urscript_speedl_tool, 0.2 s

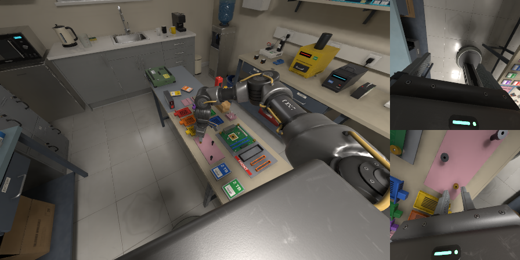R 41 640 477, 0 100 0, -27 0 -96, 28. L -549 267 155, 0 100 0, 92 0 39, 110. Base. Camera 704, 0 77 64, 100 0 0

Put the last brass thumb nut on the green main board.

speedl(in_tool([-0.018, 0.019, 0.034, 0.00, 0.01, -0.20]), a=5) # right
rq_move(190) # right
speedl(in_tool([0.000, 0.000, 0.000, 0.00, 0.00, 0.00]), a=5) # left
rq_move(0) # left
set_base([0.000, 0.000, 0.00])
